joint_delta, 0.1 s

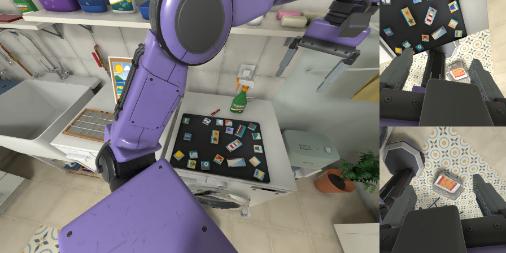R joints 151 -6 -92 82 77 -130 -37, 257 -561 464, 0 0 -100, 0 -100 0, 94. L joints 151 -2 23 57 34 -122 71, 533 113 403, -7 -1 -100, 14 -99 0, 94. Torso joints 750. Base. Head 50 52. Camera 97 57 608, 39 47 -79, 77 -64 0

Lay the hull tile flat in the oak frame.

L523528460685430685458500 B500500500 E499500
